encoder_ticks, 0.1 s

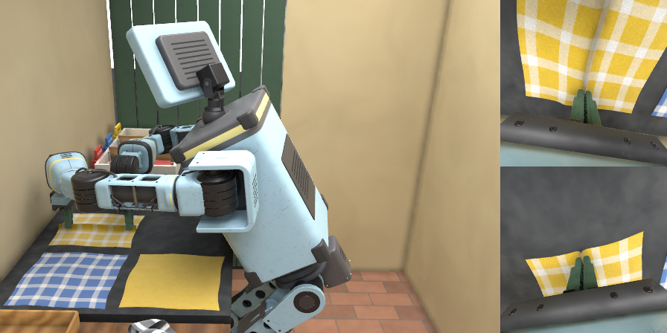R joints 107 19 -87 110 78 -93 83, 415 -26 819, -1 0 -100, -12 99 0, 2. L joints 114 0 -92 53 -94 85 -121, 612 -2 818, 1 1 -100, -11 99 1, 2. Torso joints 361. Base. Camera -133 1282 1569, 11 -93 -36, -99 -13 3
3264,2267,1058,3300,2935,991,2996,2,3348,2051,1004,2654,974,3016,676,2,361,0,0,2048

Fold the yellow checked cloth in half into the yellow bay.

3276,2266,1071,3304,2952,977,2999,2,3359,2055,1014,2657,985,3029,673,3,361,0,0,2048
